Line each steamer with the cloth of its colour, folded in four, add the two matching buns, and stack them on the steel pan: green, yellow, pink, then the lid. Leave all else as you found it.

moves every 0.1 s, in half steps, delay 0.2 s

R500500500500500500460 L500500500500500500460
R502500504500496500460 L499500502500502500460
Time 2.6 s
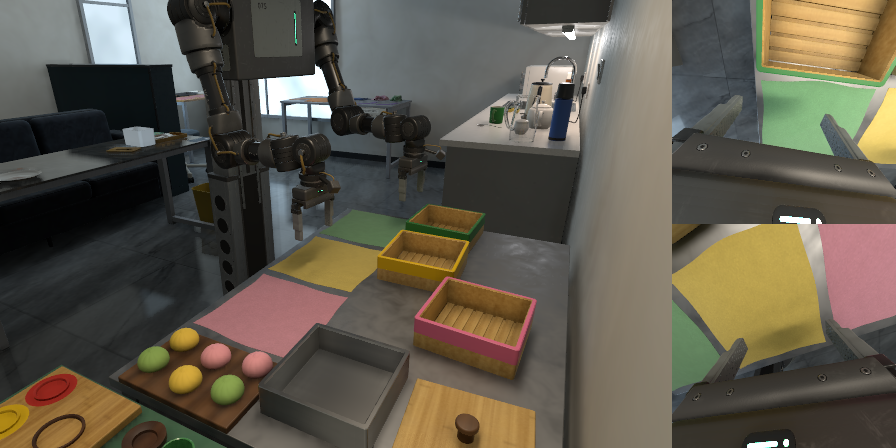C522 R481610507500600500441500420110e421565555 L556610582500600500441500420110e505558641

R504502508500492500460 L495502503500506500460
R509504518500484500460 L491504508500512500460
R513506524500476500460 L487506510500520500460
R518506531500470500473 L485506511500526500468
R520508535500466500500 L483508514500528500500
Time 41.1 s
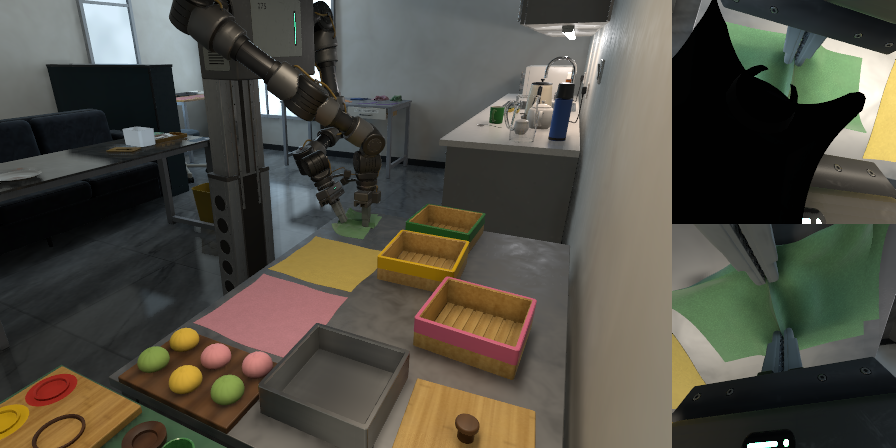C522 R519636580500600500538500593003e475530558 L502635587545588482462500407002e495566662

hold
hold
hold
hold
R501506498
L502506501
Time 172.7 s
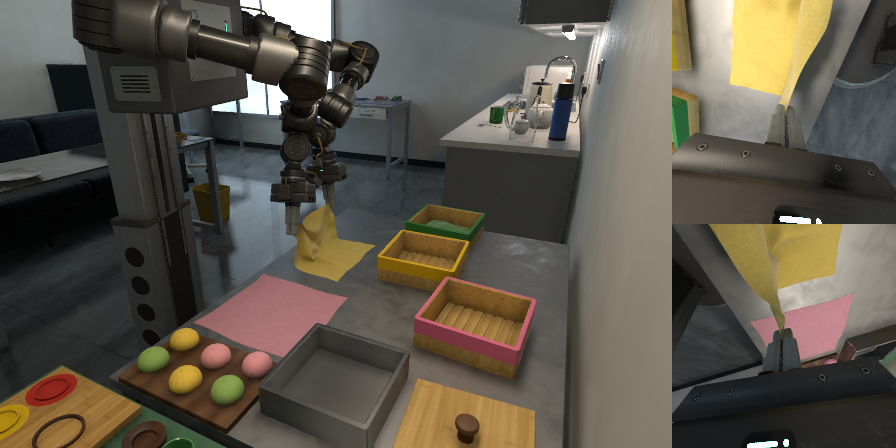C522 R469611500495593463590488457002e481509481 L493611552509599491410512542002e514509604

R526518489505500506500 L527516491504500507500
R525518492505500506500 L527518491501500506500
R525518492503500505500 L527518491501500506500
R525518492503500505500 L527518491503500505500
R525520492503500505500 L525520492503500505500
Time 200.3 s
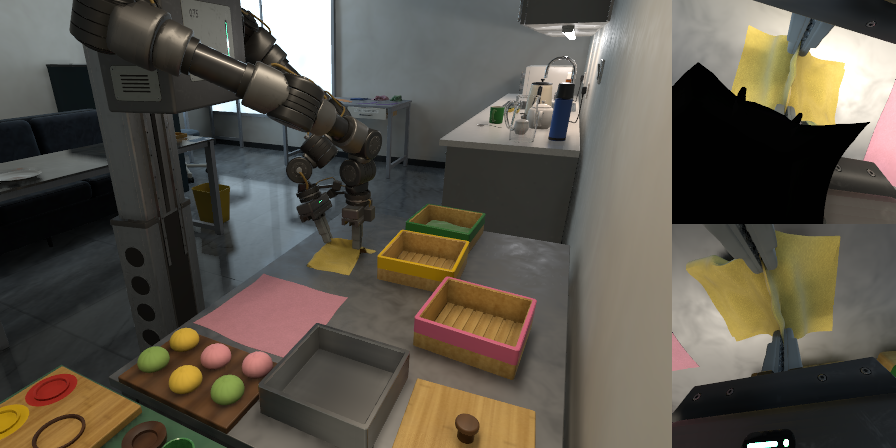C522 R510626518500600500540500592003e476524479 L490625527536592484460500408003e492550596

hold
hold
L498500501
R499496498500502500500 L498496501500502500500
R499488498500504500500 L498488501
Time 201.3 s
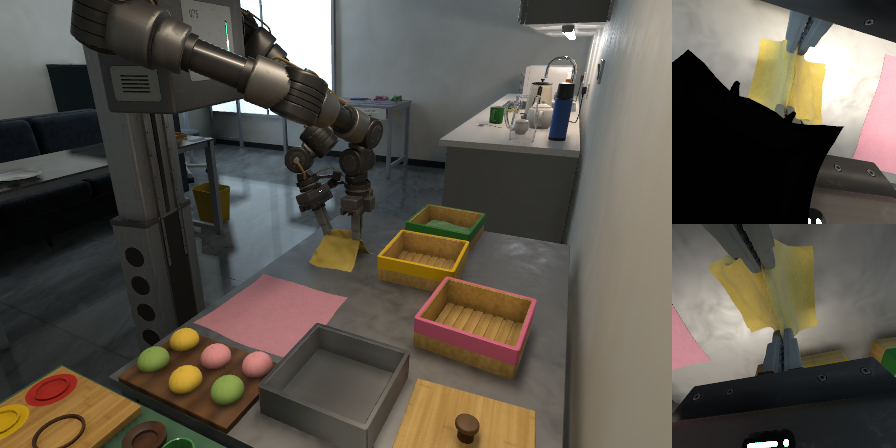C522 R510617518500600500547500588003e479520473 L490616527535592481453500412002e496546595

R501454488500530500500 L514454506502530499500e544438520
R503460485500532500500 L519460506500532500500e535442536
R505464484500534500500e509474479 L522464504501534502500
R505466484500534500500e511466483 L524466503501534502500
R505470484501534502500e510468486 L523468501498534501500
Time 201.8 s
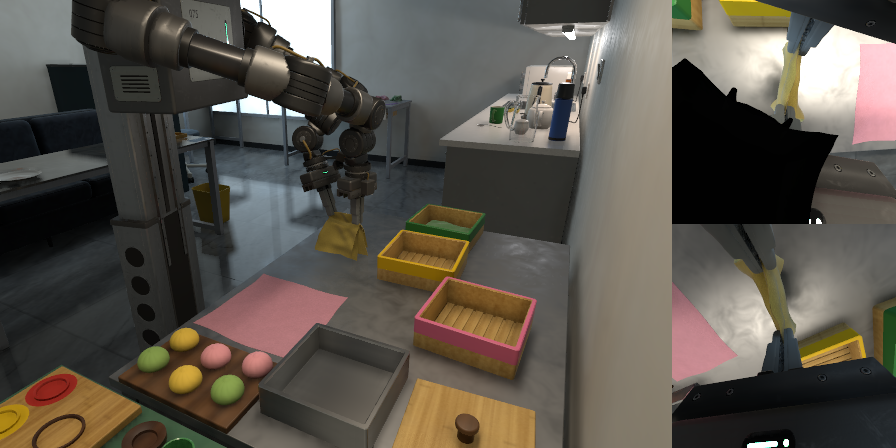C522 R510604514501600500572500569003e481514466 L495604529527592473428501430002e505531601

R506474486501534502500e509468486 L527470500498534501500
R508476485500534500500e508470489 L529474499498534501500
R508476485500534500500e508468489 L530476498500534500500
R508478485500532500500e506470490 L532478497499534498500
R509480486500532500500e505478493 L532480497500534500500
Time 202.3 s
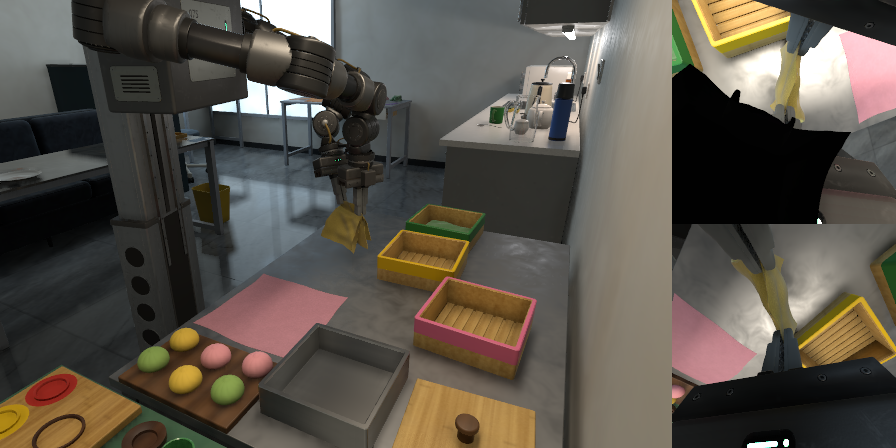C522 R512598510500600500589500546003e483505462 L502597529518592466412500453002e507524612

R509482486500534500500 L533482494500534500500
R510484488501534502500 L533484494500534500500
R510484488501534502500e503486496 L535484493500532500500
R510486488498534501500e502482499 L535486493500532500500
R510488488499532498500e503488496 L534488491500534500500
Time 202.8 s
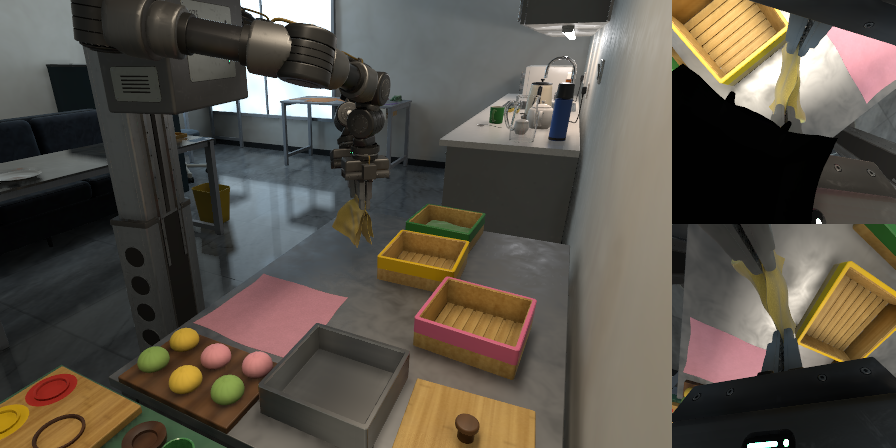C522 R515593506499600500599500514003e484501460 L512592528506592462401500485002e509517615

R510490488499532498500e500498491 L534490491499534498500
R511490490501532497500 L533490490501532497500
R509492491503532494500 L531492491503530494500
R510490493506530486500 L530490489506528486500
R508490494507528483500 L530492489508528480500
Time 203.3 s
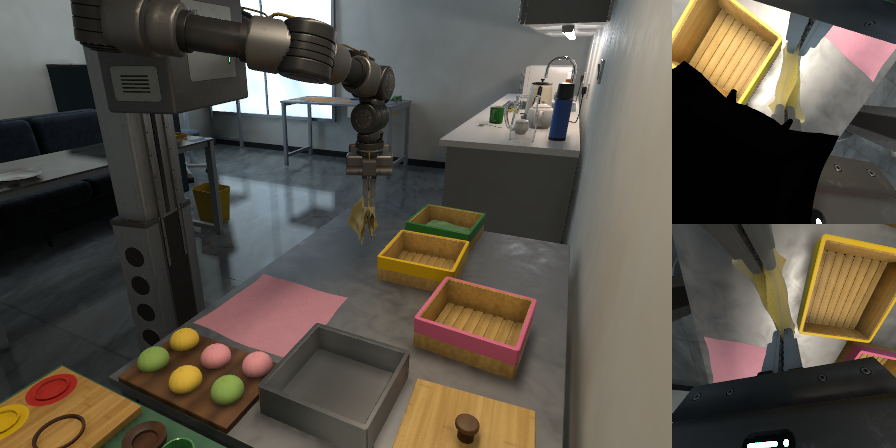C522 R518590504504600501599497484003e484500457 L521589525497593462401503515002e512512611

R506490495506526481500 L528492488508528480500
R509492495506526481500 L529494487506526481500
R512494494506526481500 L532496488506526481500
R518496491504520482500 L539494484504520482500
R528496485500510482500 L546494480500510482500
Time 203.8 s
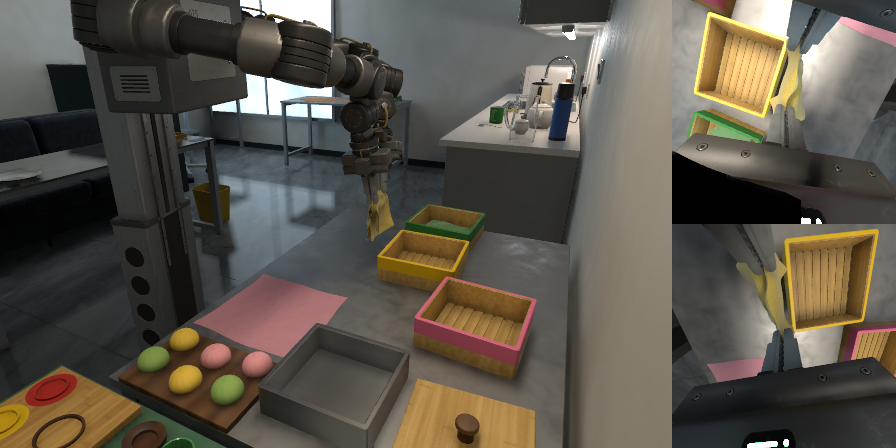C522 R520588502520598503591483462003e482502448 L528588522504594467409517538002e514507603

R541496479493504483500 L552498475496504484500
R555496471492502484500 L559498471493500483500
R567496468492500484500 L567496468492500484500e502496478
R574496464492500484500 L568496467492500484500
R577496462493500483500 L570496466492500484500
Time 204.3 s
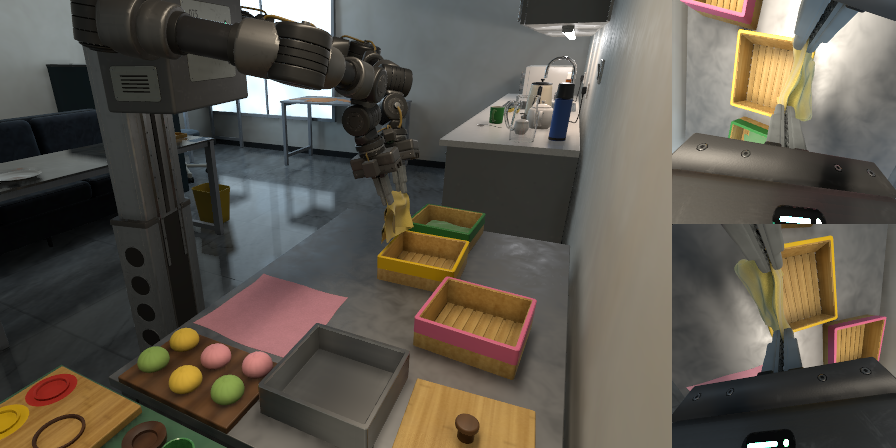C522 R532587496534594498585468459003e482502447 L542587515516592464415531541002e515506597

R575496463493500483500 L568498467492498484500
R572498465492500484500 L568498467491498482500
R568498467491498482500 L567498468493500481500
R567500468491498482500 L567498469493500481500
R567500468493500481500 L567500468491498482500
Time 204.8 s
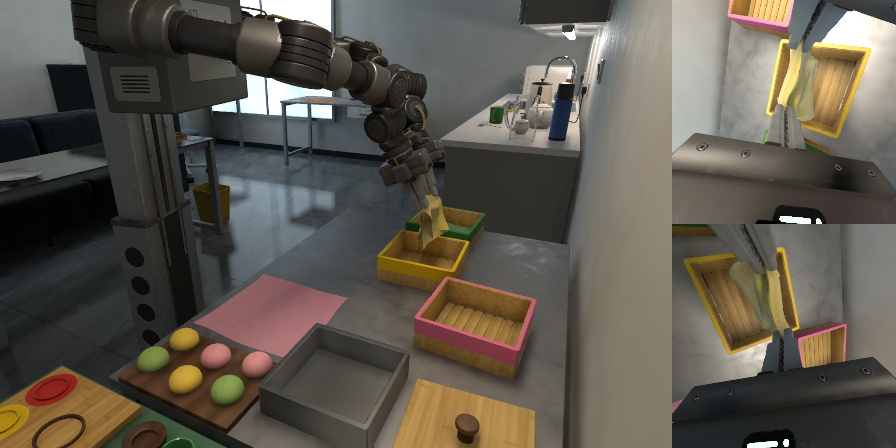C522 R552587487547588492580454462003e482502449 L561586506529586458420546539002e515508589

R565502468493500481500e502506517 L564502467491498482500
R565504468490500480500 L565504468490500480500
R563504469490500480500 L563506469490500480500
R558508472491500482500 L558508472491500482500
R549516477492500484500 L548516475492498484500
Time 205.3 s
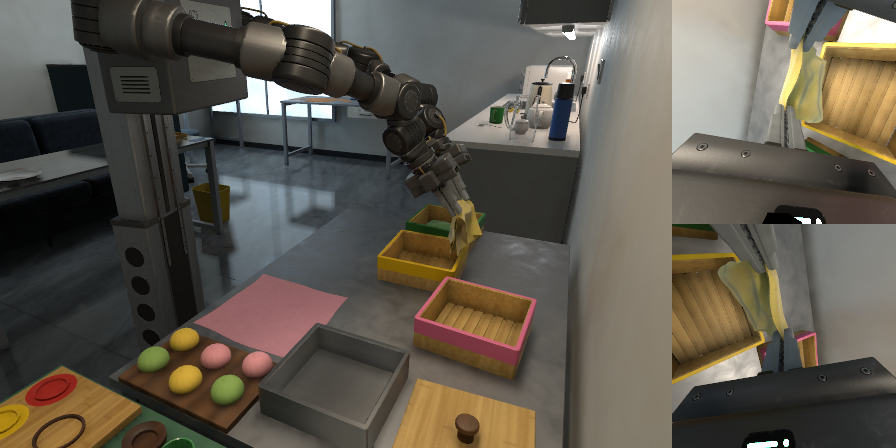C522 R569587478561578486571438466003e483505454 L579587498542576451429562534002e513512578

R540528481494500485500 L541528479493498486500
R528530485495500487500 L528532485495500487500
R519522493 L518522491497500490500
R510512497498498496500 L509514495
R503506501
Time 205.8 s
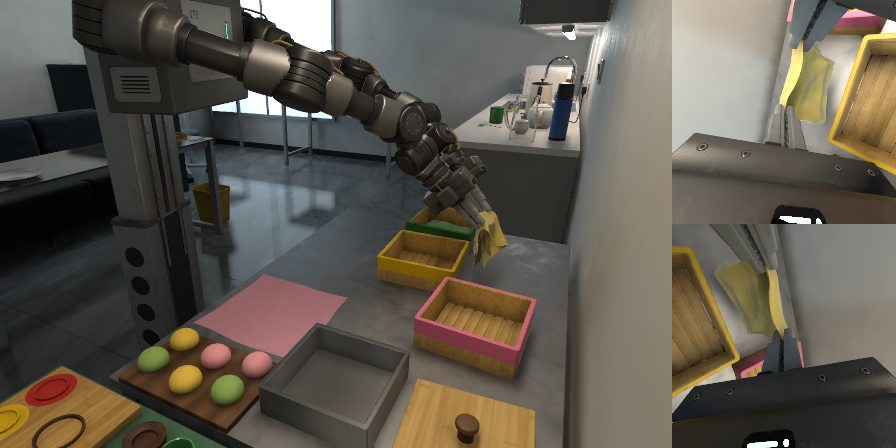C522 R579593474569570482563429469003e481514462 L588593493551568447437571531002e507520565

R500502500499500498500
hold
hold
hold
hold
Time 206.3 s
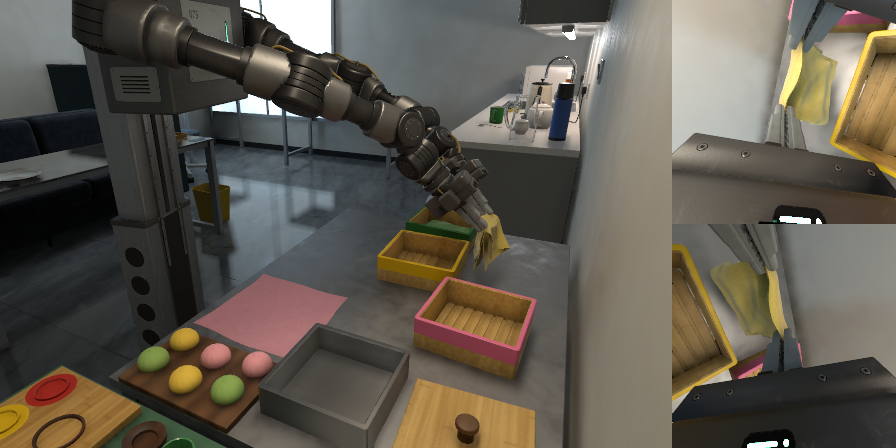C522 R580594474570569482563429469003e481515464 L589594493551568447437571531002e506520563

hold
hold
hold
hold
hold
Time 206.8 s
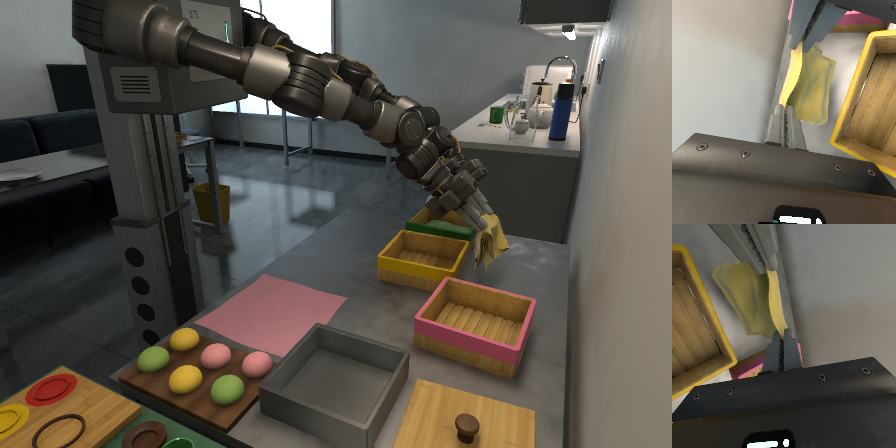C522 R580594474570569482563429469003e481515464 L589594493551568447437571531002e507520563

hold
R497504499 L500502500
R497510499 L500508500
R498518501 L497518499
R498524501 L497526499498500501500
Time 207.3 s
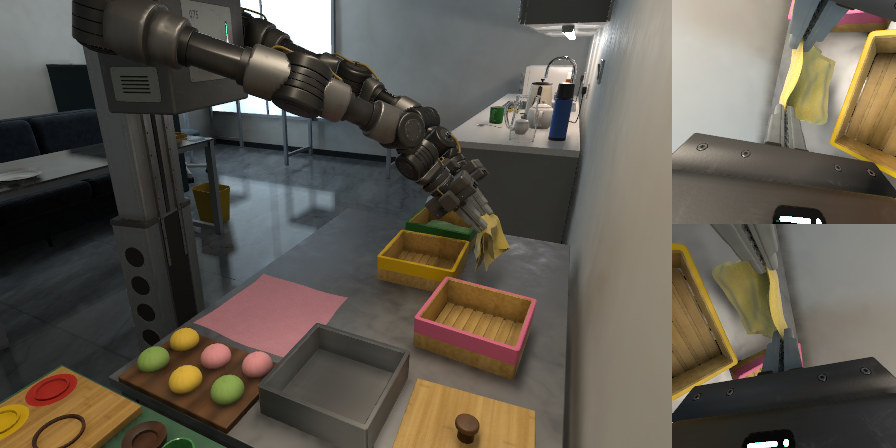C522 R580595474570569482563429469003e480516464 L589594493551568447437571531002e506521562

R495526503499500503500 L496528502
R493524504 L496526505501498502500
R493524504 L496522505
R489526506501500502500e489520526 L495518503e484524495
R488524506502500504500e491514525 L487524505502500504500e498512517
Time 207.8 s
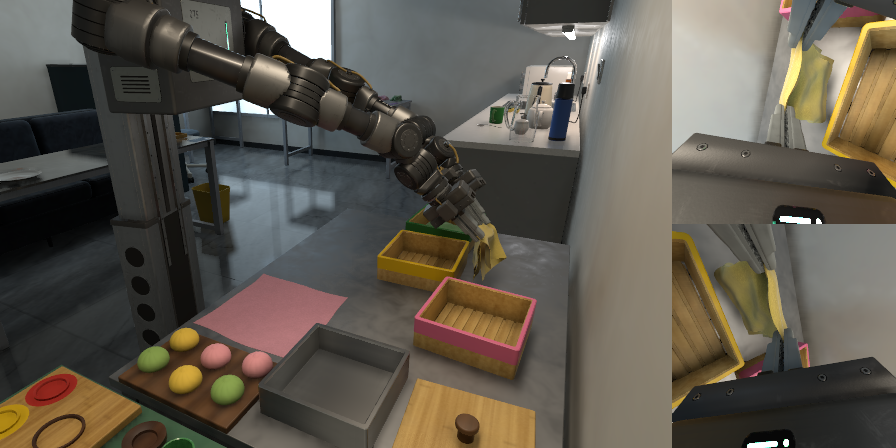C522 R578601474569570482564429470003e478522469 L588601494551568447436571530002e500526553

R480520510504500507500e495504507 L475530508505502509500e516492530
R475522513505500509500 L466536518504502512500
R472518512505500509500 L469524518504500512500
R469516514505500509500 L467516515506500511500
R467514515506500511500 L467514515506500511500e518482531
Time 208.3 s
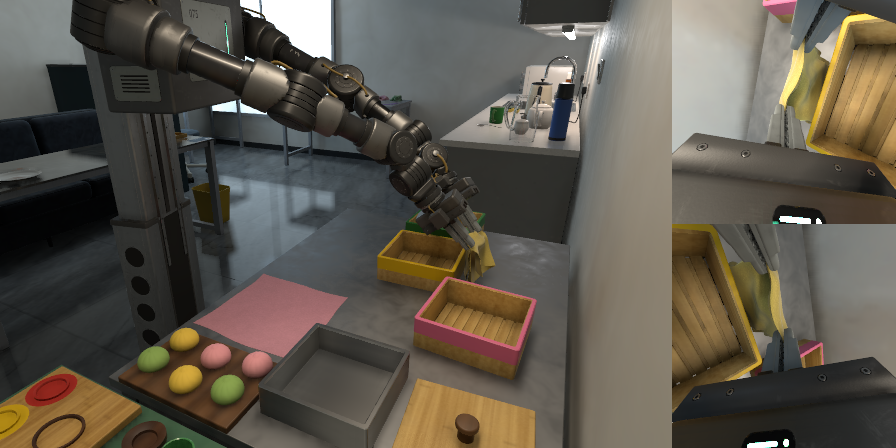C522 R572608477564575484568435467003e478523469 L582608497545573450431565532002e504523560

R467512515506500512500 L468512517506500511500e514490531
R468510517506500512500 L467510515506502512500e511492526
R469510518506500512500 L467510515506502512500
R469512514506500512500 L470510516506500512500
R468512512505500513500 L469512514506500512500
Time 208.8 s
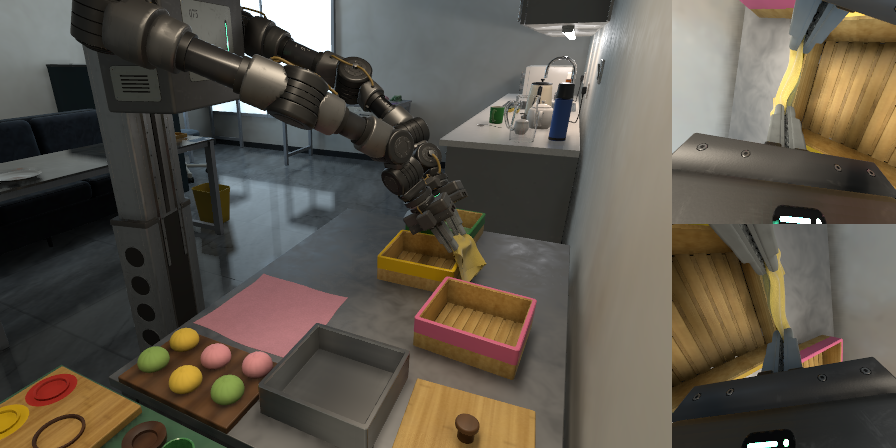C522 R565611481557582488574443464003e478521464 L574610500538580453426557535002e508519567

R469514514505500513500 L469514514507500514500
R470518516507500514500 L469518514507500514500
R470520516507500514500 L472520515507500514500
R472520515507500514500 L470522516506500515500
R472520515507500514500 L471520513507500514500
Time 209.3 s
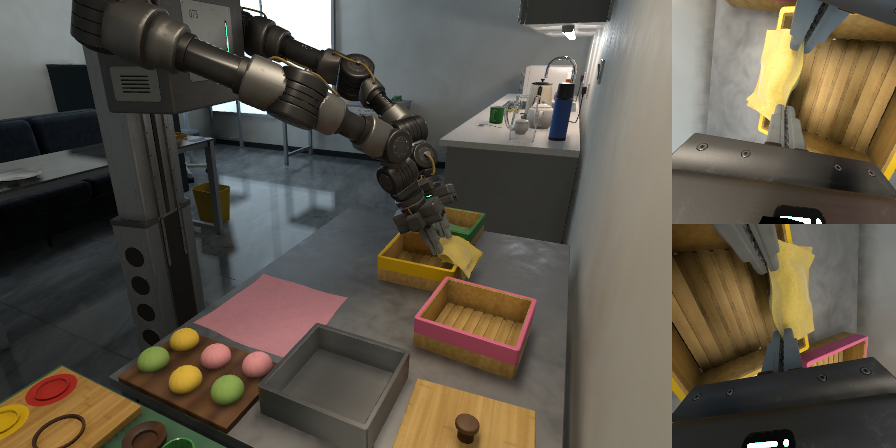C522 R557615485546588493580455461003e478521463 L566615504528586458419545538002e509518569

R471520513507500514500 L471520513507500514500
R471520513506500512500 L471520513506500512500
R471518513504500512500 L472518515506500511500
R472518515503500510500 L472516515505500509500
R472518515505500509500 L472518515506500511500
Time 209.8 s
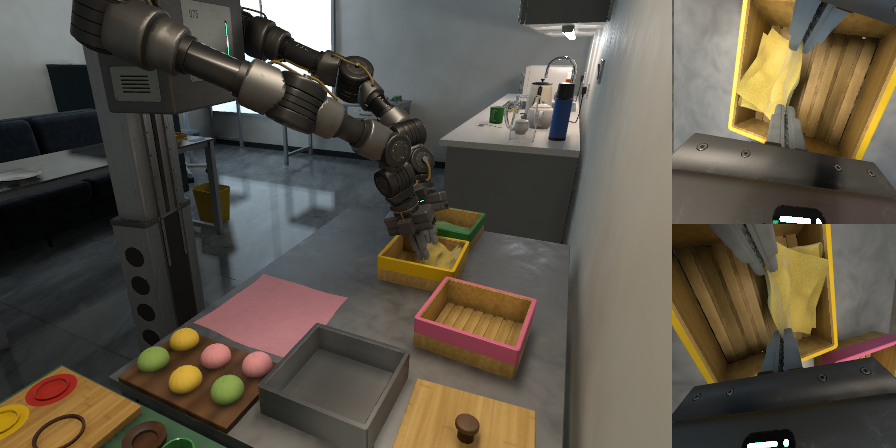C522 R549620488535594498585467459003e477524465 L558620508518591463415533540002e508519568

R471520513506500511500 L473520514504500512500
R474520511506500511500 L474520511505500509500
R476522510505500509500 L475522513505500509500
R477522512505500509500 L474524511505502509500
R477522512504500507500 L479522511505500509500
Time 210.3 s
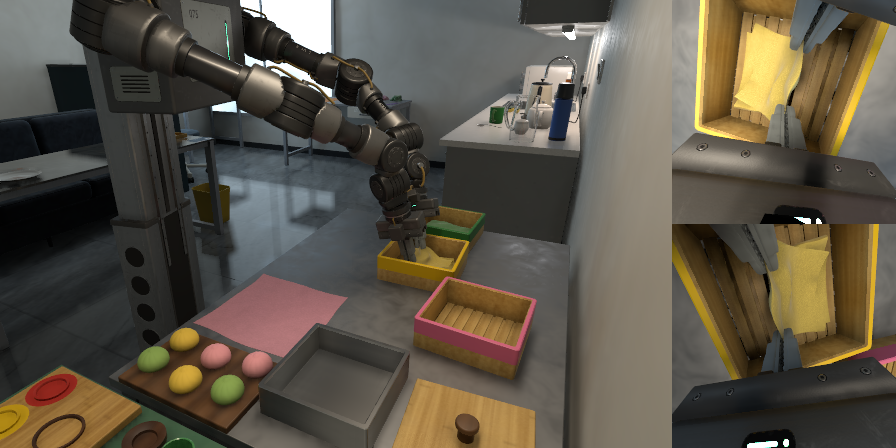C522 R542626492527596502587476458003e476527467 L551625511510594467412524542002e508521569

R484516508503500505500 L484516508504500507500
R488512504503500505500 L489512506
R494508501 L492508502501500502500
R496504502
hold
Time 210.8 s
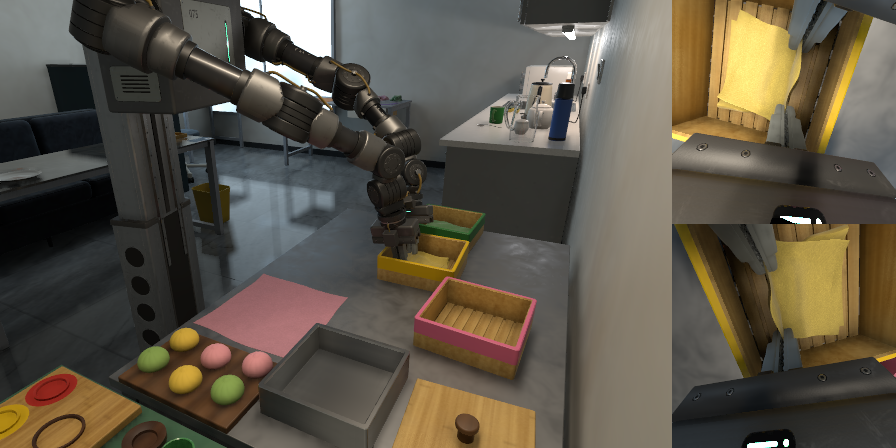C522 R538630494522597505589482457003e475529471 L547629513505595469411518542002e506524567

hold
R499502498501500502513 L502500499501500502514
R497502499502500504500 L502498499502500504500
R497502499503500505500 L500498500503500505500
R502498499504500507500e496498545 L500498500504500507500
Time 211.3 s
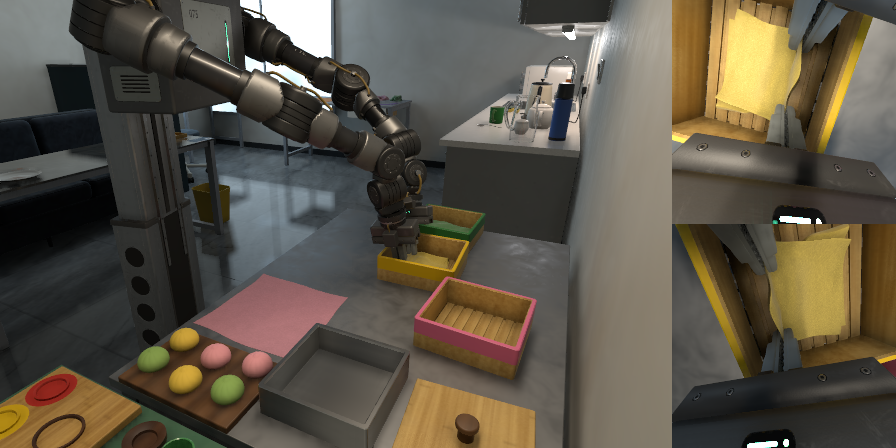C522 R538630494521598505589484457016e474529472 L547629513503595470411516542016e505524566

R501498502504500507500e495498547 L500498500504502507500
R501494502504500507500e493500535 L500496500504502507500
R499496498504500507500e495502521 L500496500504500507500
hold
R499500498501500502500
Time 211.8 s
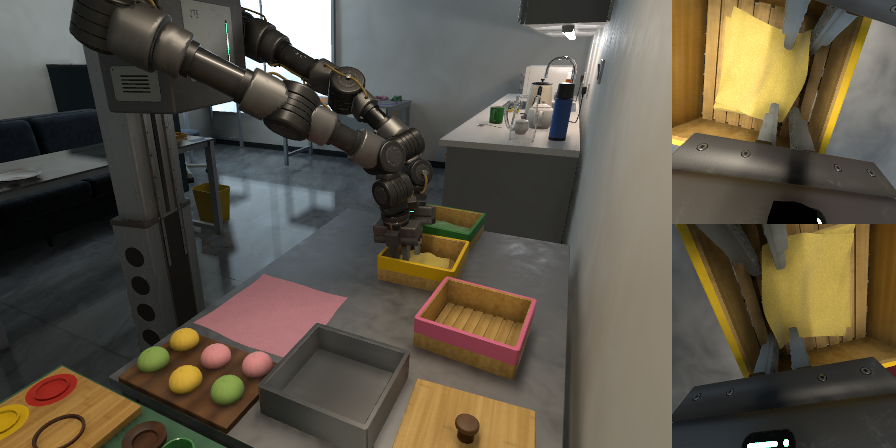C522 R538630494515599509590490457016e473529481 L548629513497596472410510543016e501526558

hold
hold
hold
R498496501 L498496501
R495490503 L496490500501500502500
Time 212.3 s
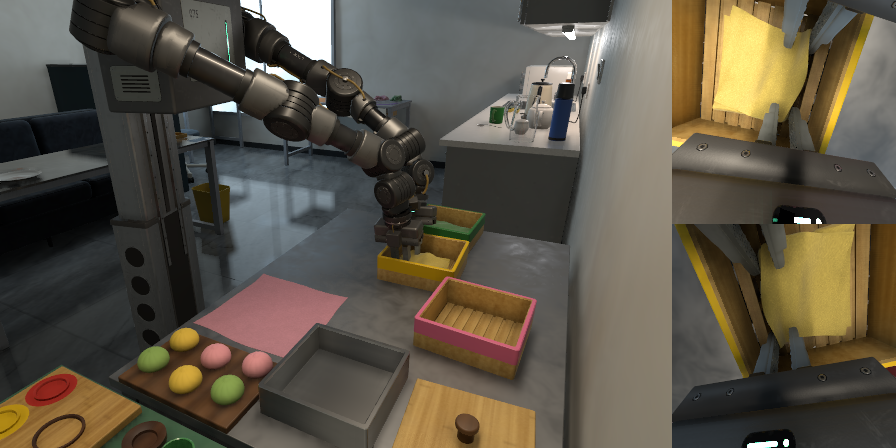C522 R538630494514599509590491457016e473529481 L548629513496596473410509543016e501527557

R492482502499500503500 L493480504
R491472505 L489474506504500503500
R492466506501500502500 L491466505
R496462505501498502500 L492464502
R494462501 L495462503
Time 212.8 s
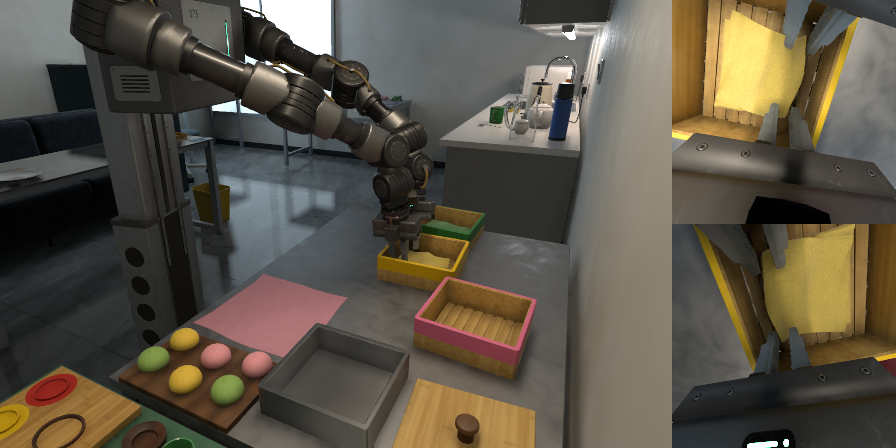C522 R536624495513599509590492457016e477523471 L546624514495597474410507543016e506520563

R494462501501500502500 L495464503499500503500
R496464502 L496466502
R496466502 L496466502501500502500
R494468501 L496466505502500499500
R489470501498500501500 L493468508
